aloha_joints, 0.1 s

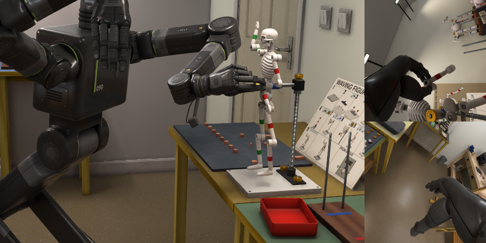R joints 156 67 -113 101 -102 116 -103, 407 -458 428, 0 0 -100, 50 -86 0, 96, tips 15 -12 123, 21 106 124, 4 106 125, -13 107 122, -28 104 102. L joints 108 13 -116 115 -5 -107 47, 555 46 305, 79 61 -5, -56 70 -45, 13, tips 15 -33 124, 23 -61 125, 7 -62 125, -10 -43 56, -22 -42 51. Torso joints 227. Base. Camera 1025 -1500 617, -40 88 -25, 91 42 3
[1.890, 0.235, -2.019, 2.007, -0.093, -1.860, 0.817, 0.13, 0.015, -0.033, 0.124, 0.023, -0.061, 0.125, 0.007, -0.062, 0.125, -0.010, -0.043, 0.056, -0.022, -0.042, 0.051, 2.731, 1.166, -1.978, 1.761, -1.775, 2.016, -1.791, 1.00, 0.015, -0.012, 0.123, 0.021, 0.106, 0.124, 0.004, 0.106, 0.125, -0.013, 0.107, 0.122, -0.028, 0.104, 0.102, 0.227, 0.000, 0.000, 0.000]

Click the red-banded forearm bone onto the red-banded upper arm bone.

[1.892, 0.236, -2.041, 1.970, -0.138, -1.860, 0.823, 0.00, 0.017, -0.050, 0.119, 0.022, -0.052, 0.122, 0.006, -0.054, 0.122, -0.010, -0.043, 0.056, -0.021, -0.041, 0.052, 2.731, 1.166, -1.978, 1.762, -1.774, 2.017, -1.791, 1.00, 0.015, -0.012, 0.123, 0.021, 0.106, 0.124, 0.004, 0.106, 0.125, -0.013, 0.107, 0.122, -0.028, 0.104, 0.102, 0.227, 0.000, 0.000, 0.000]
